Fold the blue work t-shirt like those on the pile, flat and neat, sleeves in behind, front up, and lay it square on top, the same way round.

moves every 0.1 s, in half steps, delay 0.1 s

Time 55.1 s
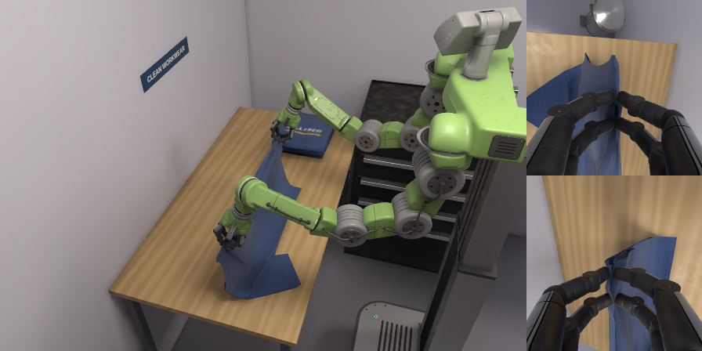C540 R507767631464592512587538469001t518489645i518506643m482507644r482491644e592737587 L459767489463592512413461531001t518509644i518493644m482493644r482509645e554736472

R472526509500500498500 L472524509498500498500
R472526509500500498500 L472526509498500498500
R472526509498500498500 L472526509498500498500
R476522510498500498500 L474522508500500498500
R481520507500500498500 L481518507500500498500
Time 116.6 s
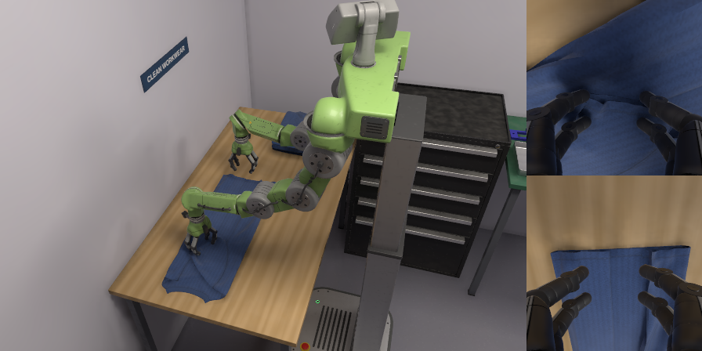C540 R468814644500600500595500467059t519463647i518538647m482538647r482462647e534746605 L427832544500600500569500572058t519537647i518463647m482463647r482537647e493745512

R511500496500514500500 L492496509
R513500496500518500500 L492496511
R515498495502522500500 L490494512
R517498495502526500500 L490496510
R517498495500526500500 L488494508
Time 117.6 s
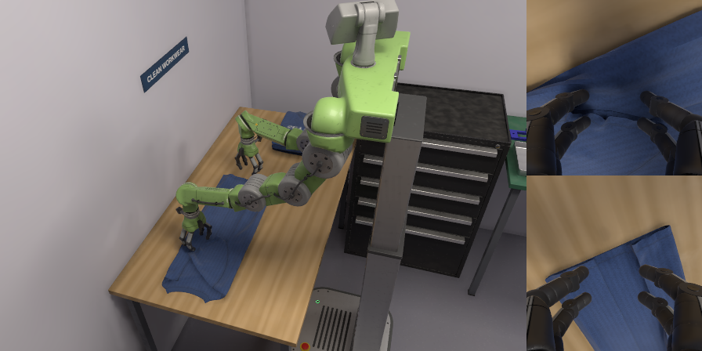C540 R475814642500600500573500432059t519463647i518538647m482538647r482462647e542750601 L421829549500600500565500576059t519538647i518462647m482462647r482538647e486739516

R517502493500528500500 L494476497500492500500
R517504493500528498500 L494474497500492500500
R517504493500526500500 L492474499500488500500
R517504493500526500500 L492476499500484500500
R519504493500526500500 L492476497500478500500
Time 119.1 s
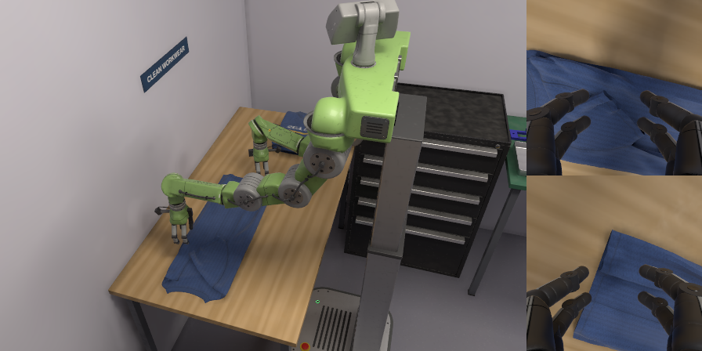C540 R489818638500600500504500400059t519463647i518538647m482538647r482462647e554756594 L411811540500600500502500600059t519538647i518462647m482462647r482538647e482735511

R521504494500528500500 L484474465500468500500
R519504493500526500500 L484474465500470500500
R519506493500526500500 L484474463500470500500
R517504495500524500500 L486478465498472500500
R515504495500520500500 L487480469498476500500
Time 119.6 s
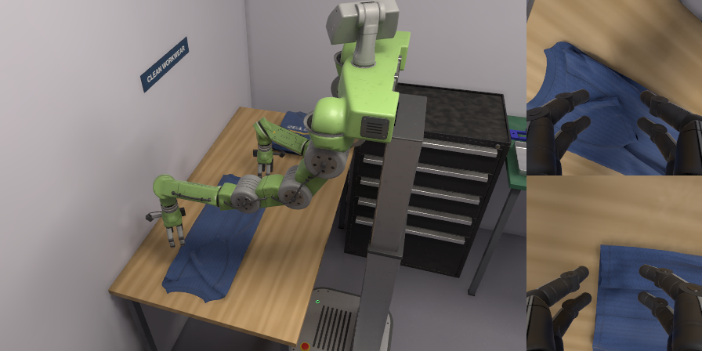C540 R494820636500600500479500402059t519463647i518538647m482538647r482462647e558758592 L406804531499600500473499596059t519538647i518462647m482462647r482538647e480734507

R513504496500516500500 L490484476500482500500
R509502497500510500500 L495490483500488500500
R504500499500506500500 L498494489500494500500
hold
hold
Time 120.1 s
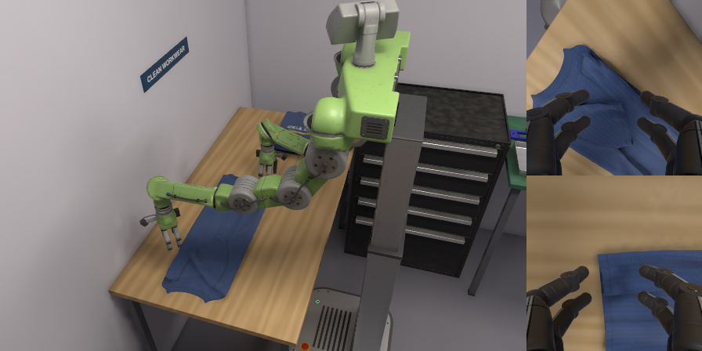C540 R496821635500600500468500405059t519463647i518538647m482538647r482462647e559758591 L404802526500600500461500592059t519538647i518462647m482462647r482538647e479732506

hold
R502498498
R501498496500498500500 B500500499
R499500496 B500500497
R495500495500498500500 B500500496
R493498493 B500499495
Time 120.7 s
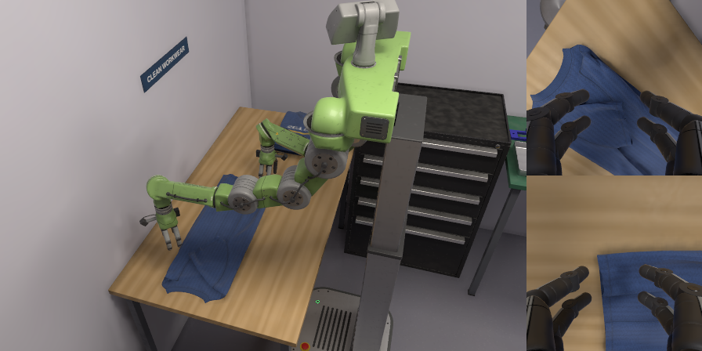C540 R496821635500600500468500405059t519463647i518538647m482538647r482462647e559758591 L404802527500600500462500592059t519538647i518462647m482462647r482538647e478732506

R493498491500498500500 B500499494
R492500488500496500500 B501499493
R490500488500496500500 B501499491
R486498485500496500500 B500499490
R485498483500496500500 B500499489
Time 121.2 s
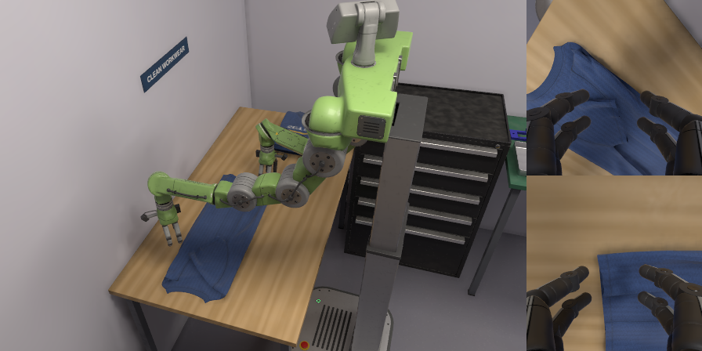C540 R496821635501600500468501405059t519463647i518538647m482538647r482462647e560758592 L404802533500600500464500593059t519538647i518462647m482462647r482538647e478732510

R485498483500496502500 B501498488
R483498483500494502500 B501498486
R481498480500494500500 B500498486
R479498480500494500500 B500498485
R478500476500494500500 B501498484
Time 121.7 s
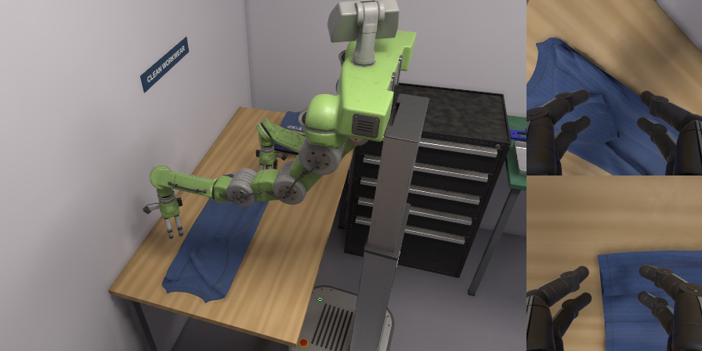C540 R496821635501600501468501405059t519463647i518538647m482538647r482462647e561758594 L404802543500600500469500595059t519538647i518462647m482462647r482538647e477732516

R478500476500494500500 B501498482
R476498475500492502500 B501498482
R474498473498492502500 B501498481
R474498473498492500500 B501498480
R473498471500492500500 B501498479
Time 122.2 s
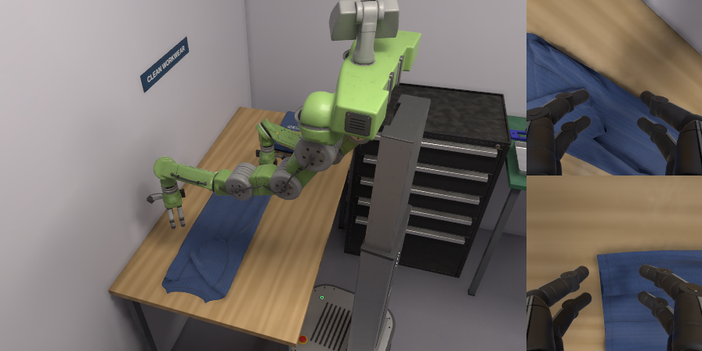C540 R496821635501600500468500405059t519463647i518538647m482538647r482462647e562758596 L405802556500600500476500597059t519538647i518462647m482462647r482538647e476732524

R471498471500492502500 B501498479
R471500471500490502500 B501497478
R469498468500490500500 B501497477
R469498468500492500500 B501497477
R469500468500492500500 B501497477
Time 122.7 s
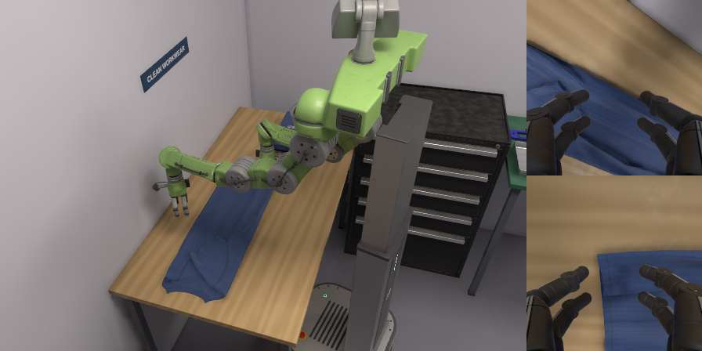C540 R496821635501600500468501405059t519463647i518538647m482538647r482462647e563757598 L408802572500600500484500599059t519538647i518462647m482462647r482538647e476733534

R469498468500490502500 B501497476
R469498466500490502500 B501498476
R467498466500490500500 B501498476
R465498466500490500500 B501497475
R465498466500490502500 B501497475
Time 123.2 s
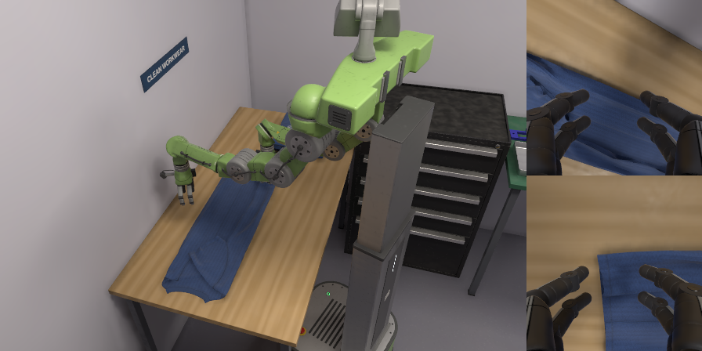C540 R496821635501600501468501405059t519463647i518538647m482538647r482462647e564756600 L413802588500600500494500600059t519538647i518462647m482462647r482538647e477733544

R467498466500490502500 L504498501 B501497475
R467498466498490500500 B501497475
R467498468498490500500 B501497476
R467498466500490502500 B501497476
R468498464500490502500 B501497476
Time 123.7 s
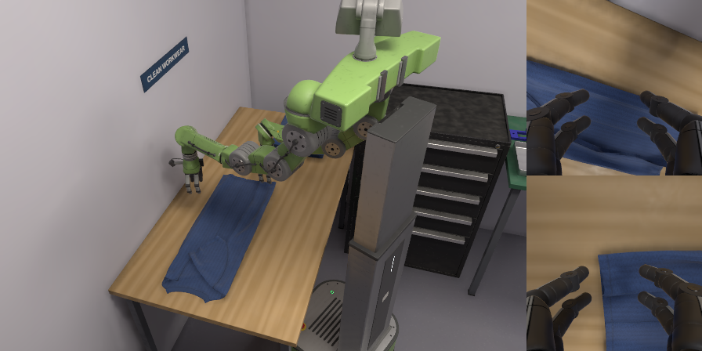C540 R496821636501600500468500405059t519463647i518538647m482538647r482462647e565754601 L419802605500600500503500600059t519538647i518462647m482462647r482538647e479733555

R467498466500492502500 B501497476
R469498470500492500500 B501497476
R469500468500490500500 B501497477
R471498469500490502500 B501497477
R471498471500492502500 B501498478
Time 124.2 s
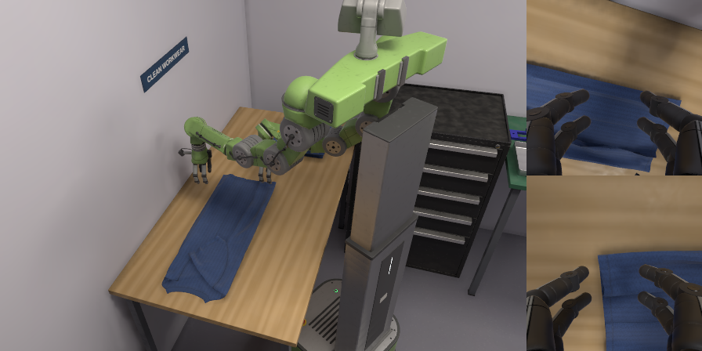C540 R496821636500600500468500405059t519463647i518538647m482538647r482462647e566753602 L427802620500600500512500599059t519538647i518462647m482462647r482538647e482733565

R471498471500492500500 B501498478
R471498471500492500500 B501498479
R475498471500492500500 B500497480
R474498473500492502500 B500497481
R478498474500492502500 B501498481
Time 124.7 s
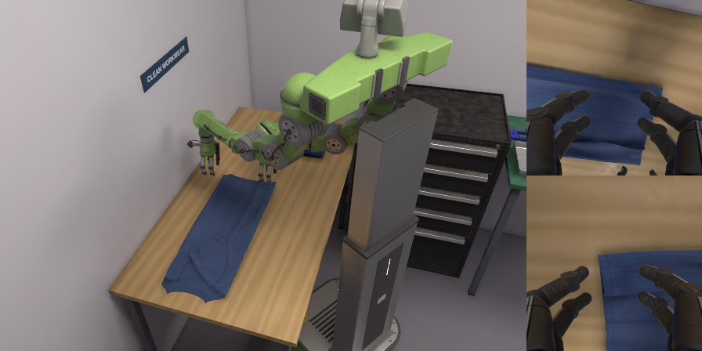C540 R496821636501600500468501405059t519463647i518538647m482538647r482462647e566751603 L434802633500600500520500598059t519538647i518462647m482462647r482538647e485733574

R478498476500492502500 B501498482
R477500478500494500500 B501498483
R477498478500494500500 B501498484
R481498480500494500500 B501499485
R483498481500494500500 B500499486
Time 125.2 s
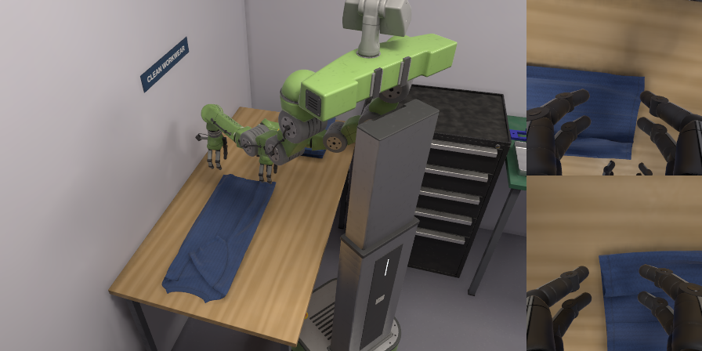C540 R496821636501600500468501405059t519463647i518538647m482538647r482462647e566749604 L441802643500600500526500597059t519538647i518462647m482462647r482538647e488733581

R485498481500496502500 B500498488
R487496483500496502500 B500498489
R488496486500496500500 B501499489
R490498488500496500500 B501499490
R490500490 B500499492
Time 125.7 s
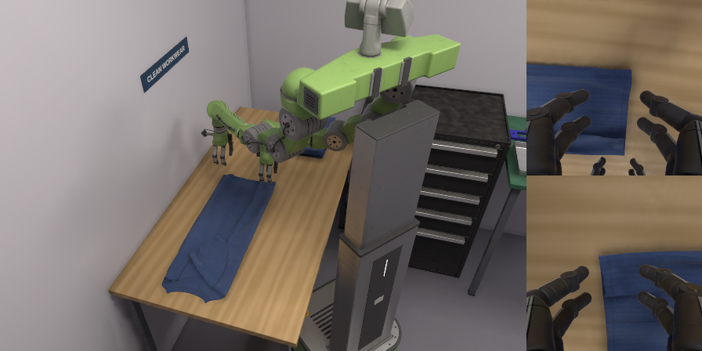C540 R496821636501600500468500405059t519463647i518538647m482538647r482462647e566747604 L446802649500600500530500595059t519538647i518462647m482462647r482538647e490733585

R492500490500498500500 B500499494
R496498489500496500500 B500499494
R497498491 B500500495
R499498496
B500500499
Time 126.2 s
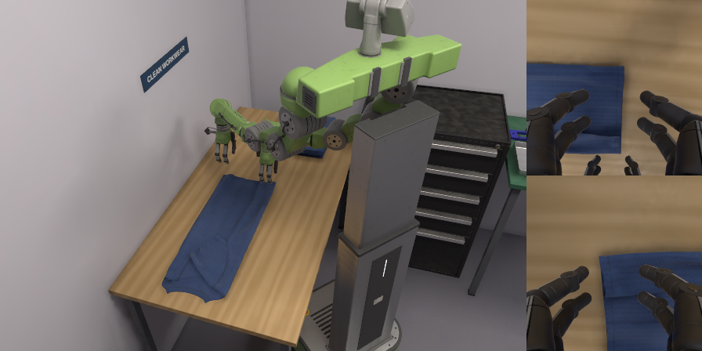C540 R496821636501600500468500405059t519463647i518538647m482538647r482462647e566747604 L449802652500600500532500595059t519538647i518462647m482462647r482538647e491733587

R500498498
hold
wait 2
L504500499
R502496498e498506502 L502506498e497506504
Re500516502 L502514498e497516504
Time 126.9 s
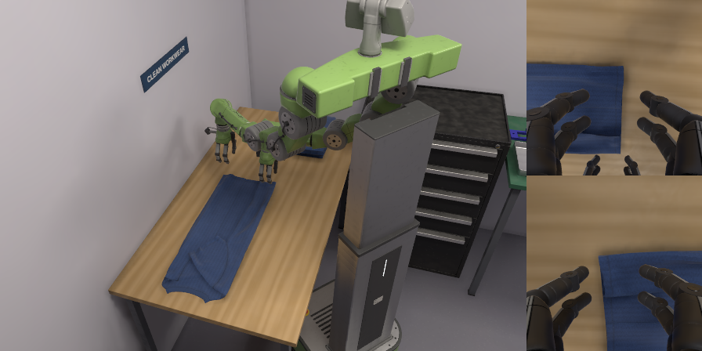C540 R496821636501600500468500405059t519463647i518538647m482538647r482462647e566747604 L449802652500600500532500595059t519538647i518462647m482462647r482538647e491733587

Re500522502 L502522498e497524504
Re500524502 L502528498e497528504
Re500526502 L502532498e497530504
Re498526502 L502534498e497530504
Re498524502 L504534499e497530504
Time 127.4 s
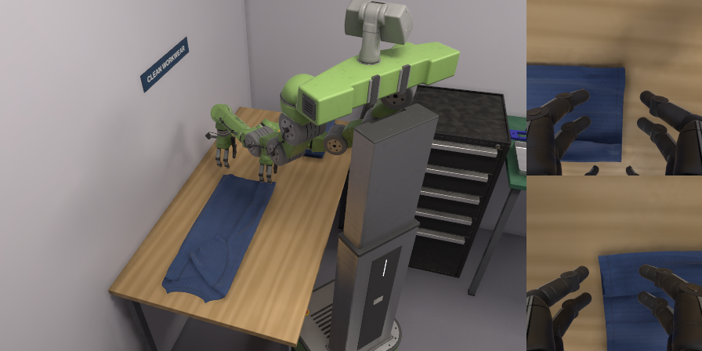C540 R496821636500600500468500405059t519463647i518538647m482538647r482462647e566755603 L448810652500600500532500595059t519538647i518462647m482462647r482538647e491741587

Re497522504 L504534499e497530504
Re495522503 L504530499e497528504
Re495520503 L502526498e497526504
Re495518503 L502524498e497524504
R504500499e495516503 L502518498e497522504
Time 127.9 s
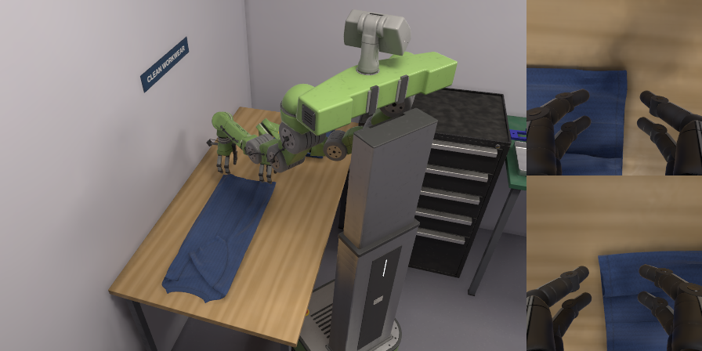C540 R496821636500600500468500405059t519463647i518538647m482538647r482462647e566761603 L449819652500600500532500595059t519538647i518462647m482462647r482538647e491750587

Re495514503 L504512499e497518504
R502500500e495510503 Le497512504
hold
hold
hold
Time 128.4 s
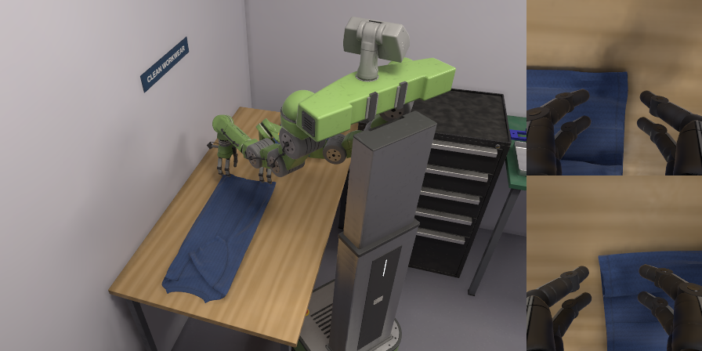C540 R496821636501600500468500405059t519463647i518538647m482538647r482462647e566764603 L449822652500600500532500595059t519538647i518462647m482462647r482538647e491753587

R502504498 L501502496
R500508498 L496508497
R498514500498500502500 L494512497498500502500
R498518500 L494516497
R500522500 L494518497
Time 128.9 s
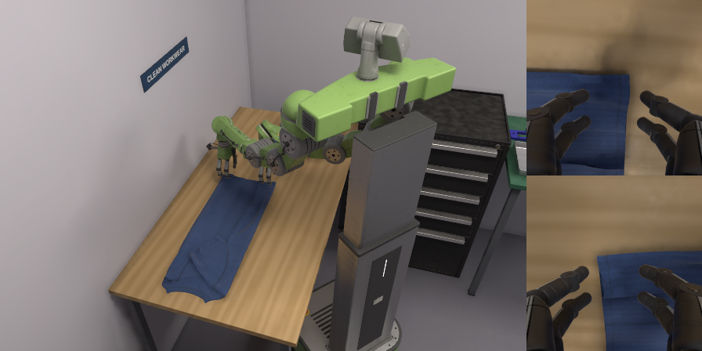C540 R495823636500600499468499405059t519463647i518538647m482538647r482462647e566764604 L447824652499600499532501595059t519538647i518462647m482462647r482538647e490752588

R500522500500498502500 L499518496498500500500
R502520498497498504500 L500516498
R504520499 L502518498498500502500
R502520500496500501500 L502518498497500504500
R502520500496500501500 L502518498495500503500
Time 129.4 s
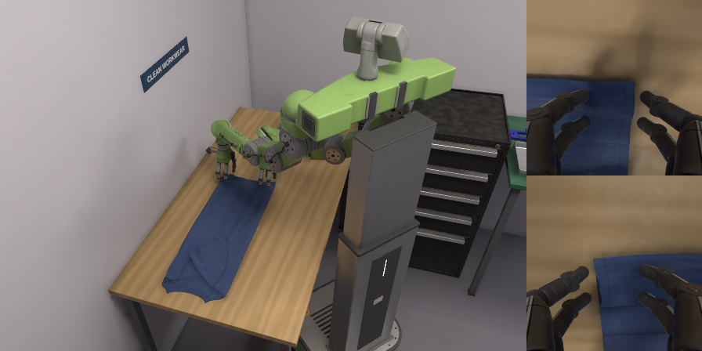C540 R495830636499600497469497405059t519463647i518538647m482538647r482462647e565765605 L446830651499600497532503595059t519538647i518462647m482462647r482538647e489751590

R502516498 L502516500
R504510499498500502500 L504508501
R502504498 L505502497
hold
hold
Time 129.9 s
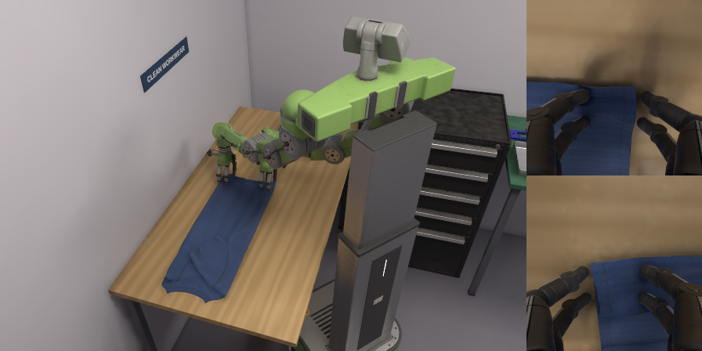C540 R495833636499600495469495405059t519463647i518538647m482538647r482462647e565765605 L446833651498600495532505595059t519538647i518462647m482462647r482538647e488750591

hold
L502498498
hold
R504498501
R506498501
hold
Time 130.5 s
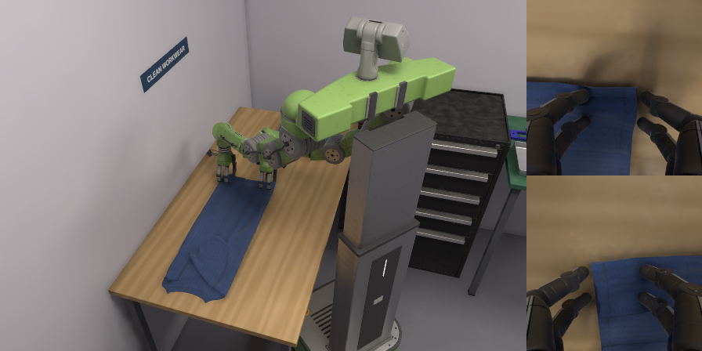C540 R495833636499600495469495405059t519463647i518538647m482538647r482462647e566765605 L446833651498600495532505595059t519538647i518462647m482462647r482538647e488750591

hold
hold
R502500500
R502502500 L502502498
R502504498 L502504498
L505504497
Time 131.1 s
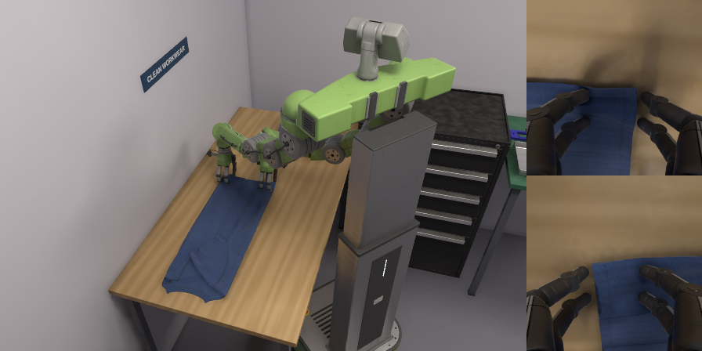C540 R495834636499600495468495405059t519463647i518538647m482538647r482462647e566765605 L446834652498600495532505595059t519538647i518462647m482462647r482538647e488749592

R502502498 L505506497
R502502498 L505506497
R504504499 L503504496
R502506498
R502508498
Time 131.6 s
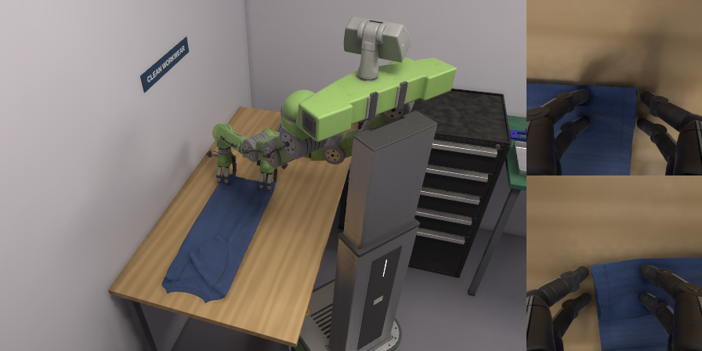C540 R495835636498600495468495405059t519463647i518538647m482538647r482462647e565765605 L446835651498600496532505595060t519538647i518462647m482462647r482538646e488749592

R502508498
Rr500499500 L503506496
R502506498 Lm500500499
hold
R502504500i500501500m500501500 Lr500502501
Ri500501499
hold
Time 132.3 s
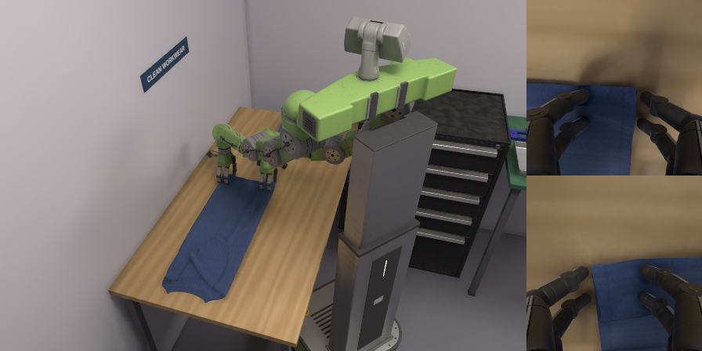C540 R495835636498600495468495405059t519463647i518538646m482538647r482462646e565765605 L446835652499600496532504595060t519538647i518462647m482462646r482537646e487749593

R502504498t500499500 Lm500500501
Ri500501500
Rm500501500
Rt500503499i500496500m500496500r500504500 Lt500498499i500502499m500502500r500498500
Rt500510498i500487499m500487498r500513498 L503504494t500493499i500510499m500510499r500490499
Rt500516497i500478497m500478496r500522496 Lt500487498i500518497m500518497r500482497
Rt500514497i500480496r500520496 Lt500501500i500499500m500501500r500499500
R504502501t500505500i500494500m500494500r500505500 Lt500499500i500501500m500502500r500499500
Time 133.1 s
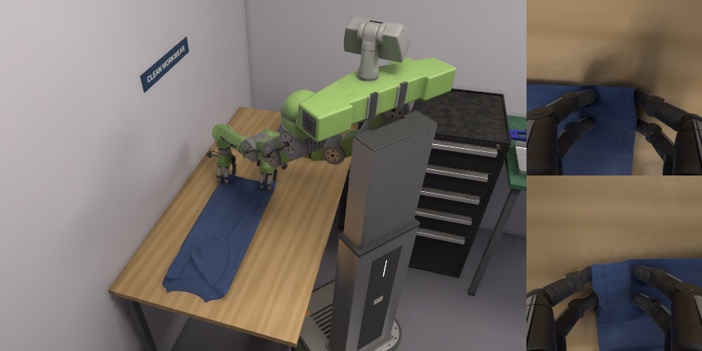C540 R495835636498600495469494405029t519476644i518522644m482521644r482479643e565765605 L446835651498600495532505595039t519529645i518474645m482472645r482526645e488749592

R504502501m500501502r500498502 L504502499t500495500i500506500m500507500r500495500
Rt500499502 L505504497t500490499i500513498m500511499r500489498
Ri500503502m500503502r500497502 Lt500494500i500508499m500507500r500493500
R502504498t500500501 L505504497t500497500
R502506498 Li500500501
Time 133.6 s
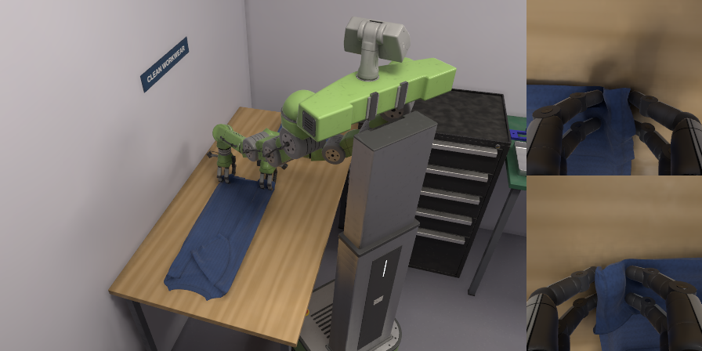C540 R495835636498600495469494405028t519477646i518521645m482521645r482477646e565765605 L446835651498600495532505595028t519523645i518479645m482476645r482522645e488749593

Ri500503501m500503501 Li500499501m500501501r500501501
Rt500496500i500506501m500506501r500496500 Lt500504501i500495501m500497501r500504501
R502504498t500493501i500510502m500510502r500492501 Lt500508501i500491501m500493502r500509501
Rt500492501i500510502m500510502r500491501 Lt500508501i500490501m500492502r500510501
Rt500493501i500510502m500510502r500492501 L503506496t500508501m500492502r500510501
R504504499t500494500i500509501m500509501r500493500 Lt500506501m500492502r500509501
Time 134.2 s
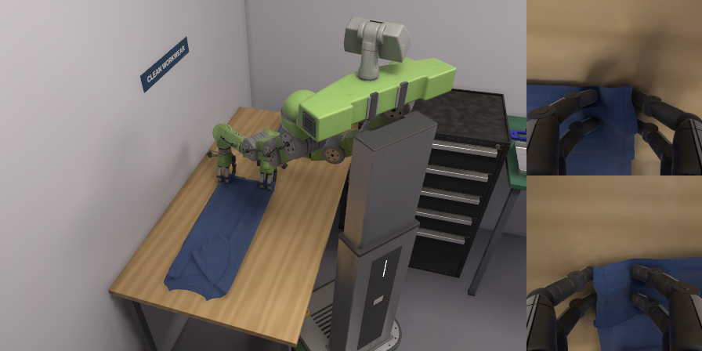C540 R495835636498600495469494405042t519470647i518528646m482528646r482471646e565765605 L446835652498600496532505595044t519530646i518470646m482472646r482528646e487748593

Rt500495500m500508500r500494500 L503506494m500492501r500508501
Ri500506500m500507500 Lt500504500m500492501r500507501
Rt500503500i500496500m500496500r500504500 Lt500498499i500504499m500502500r500498500
R502506498t500513497i500482496m500481496r500517496 Lt500490498i500513497m500514498r500487498
Rt500521494i500469491m500469491r500529491 L505504497t500481495i500524493m500525493r500476493
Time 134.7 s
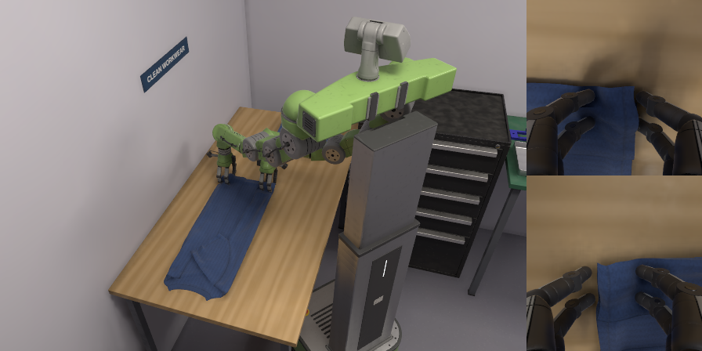C540 R495835636498600495469494405044t519470646i518529646m482529646r482471646e565765605 L446835651498600496532505595042t519530646i518472646m482471646r482530646e487749593

Rt500523493i500467488m500467488r500532489 Lt500482495i500523493m500526492r500474492
Rt500512497i500483495m500483495r500516496 L502504498t500487497i500517495m500520494r500481494
R502500500t500503501i500498502m500495501r500505501 Lt500495500i500505500m500507499r500494500
R504502499t500499503i500503504m500498502r500501502 L505500497t500500502i500498503m500502502r500499502
Rt500498503i500504504m500500502r500500502 Lt500502502i500496503m500500502r500500502
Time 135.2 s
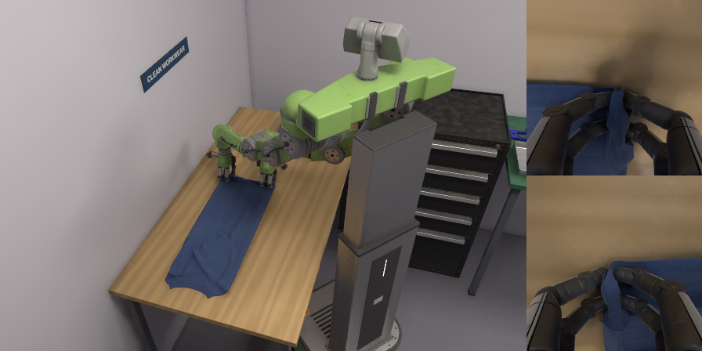C540 R495836636498600495469495405005t519486643i518507641m482511642r482488643e565765605 L446836651498600495532505595005t518513643i518492641m482489642r482512643e488749593

R502506498i500505503m500501502r500499502 L503504496t500502502i500495503m500499502r500501502
Rm500502502 Lt500502502i500495503m500498503r500501502
Rt500499501i500505502m500502502r500499501 Lt500502502m500497503r500502502
Rt500498501m500503502 L503508494
Ri500505502m500504502r500498501 L503508494t500502501i500497501m500496502r500503501
R502506498t500494502i500509503m500508503r500493502 Lt500505500i500493501m500492502r500506501
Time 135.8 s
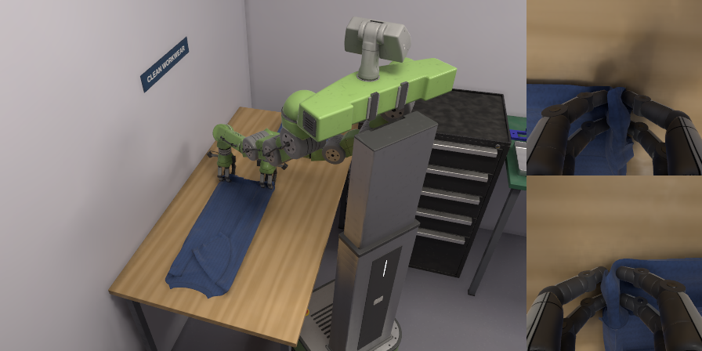C540 R495835636498600495469495405009t519485645i518510643m482511644r482487645e565765605 L446835652498600496532505595013t519516646i518487645m482489644r482514645e487748593

Rt500490502i500514503m500513503r500489502 Lt500509501i500489502m500487503r500511502
Rt500490502i500514503m500514503r500488502 L503506494t500509501i500489502m500486503r500512502
R505506497t500490501i500514502m500514502r500489501 Lt500508501i500490501m500485503r500512502
Rt500492501i500512502m500512502r500490501 Lt500506501i500492501m500487503r500511502
Rt500493500i500510501m500510501r500492501 Li500493500m500488502r500510501
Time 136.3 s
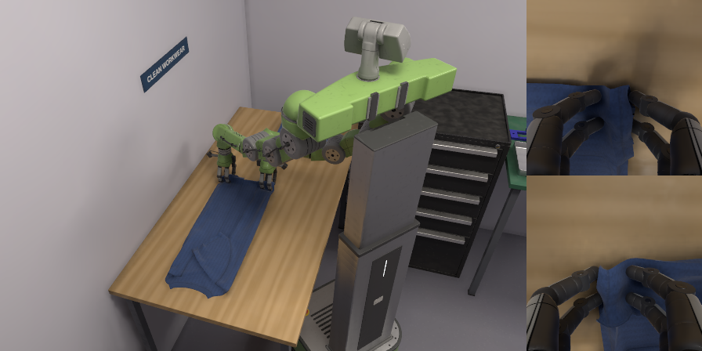C540 R495835636498600495469495405034t519475646i518525646m482524646r482476646e565765605 L446835652498600496532505595036t519526646i518474647m482477646r482523646e487748593

Ri500507501m500508501r500493501 Lm500490502r500509502
Rt500502499i500499500m500499500r500501500 L503506494t500497499i500504499m500501500r500499500
Rt500512498i500485497m500485497r500513497 Lt500488497i500518495m500516496r500484496
R504506499t500520494i500474491m500473491r500524492 Lt500480493i500530490m500529490r500472490
Rt500522492i500468487m500468487r500530488 Lt500479492i500531487m500532487r500469487
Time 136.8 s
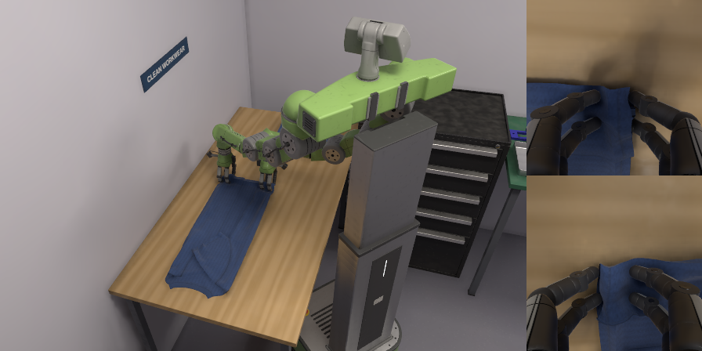C540 R495835636498600495469494405019t519482644i518517643m482517643r482484643e565765605 L446836651498600495532505595015t519517644i518486643m482486643r482513643e487749593

Rt500513496i500481494m500481494r500518494 Lt500488496i500517494m500518494r500483494
R502500498t500503501i500496501m500493499r500507499 L504500499t500496500i500504500m500509498r500492499
R502502498t500500502i500500502m500497501r500503501 L505502497t500499502i500500503m500504501r500496501
Ri500502502m500499501r500502501 L505504497t500501502i500498503m500502501r500498501
Rt500499501i500503502m500500501r500501501 Li500497502m500501501r500499501
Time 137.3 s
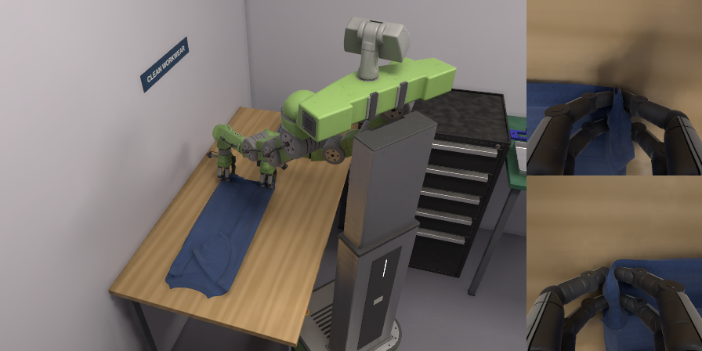C540 R495836636498600495469495405004t519488644i518508642m482510643r482488643e565765605 L446835651498600496532505595004t519512644i518492643m482490643r482511644e487749593

Rt500499501i500504503m500502502r500500501 Lt500501501i500497502m500501501r500499501
R502506498t500498501i500505502r500499501 Lt500501501i500497502m500500502r500500501
Rt500496502i500508503m500506503r500496502 Lt500505501i500493502m500495502r500504501
Rt500492502i500512503m500510503r500492502 Lt500508502i500490502m500490503r500509502
Rt500492502i500512503m500511503r500491502 Lt500508502i500489502m500489503r500510502
Rt500492501i500511503m500511503r500491502 L503508494t500506501i500490502m500488503r500510502
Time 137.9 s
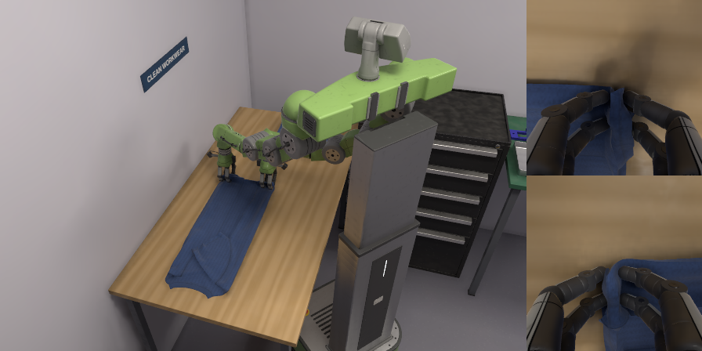C540 R495835636498600495469495405017t519483646i518516645m482515645r482484645e565765605 L446835652498600496532505595019t519518646i518483646m482486645r482516645e487748593

R504508499t500493501i500510503m500510503r500491502 Lt500505501i500492501m500488503r500509502
R504508499t499494501i500509503m500509503r500492502 Lt500505501i500494501m500489503r500509502
Ri500508502m500509502r500493501 L503508494t500504500m500489502
Rt500503500i500498500m500498500r500503500 Lt500498499i500503499m500500501r500499500
R505508497t500512496i500484495m500484495r500516495 L503508494t500491497i500513496m500510497r500490497
